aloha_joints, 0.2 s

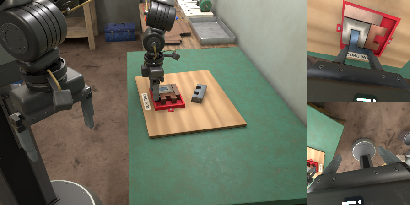R joints 138 -9 -131 103 -32 37 -157, 456 8 253, 0 0 -100, 0 -100 0, 110. L joints -37 109 -1 137 -50 -16 11, 268 464 46, 0 0 -100, 80 -59 0, 58. Torso joints 734. Base. Camera 839 -145 599, -56 59 -58, 73 68 -1
[-0.646, 1.909, -0.025, 2.388, -0.870, -0.273, 0.191, 0.52, 2.412, -0.151, -2.290, 1.802, -0.562, 0.640, -2.735, 1.00, 0.734, 0.000, 0.000, 0.000]

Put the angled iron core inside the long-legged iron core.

[-0.646, 1.908, -0.026, 2.387, -0.870, -0.273, 0.189, 0.66, 2.412, -0.151, -2.290, 1.802, -0.562, 0.641, -2.735, 1.00, 0.734, 0.000, 0.000, 0.000]
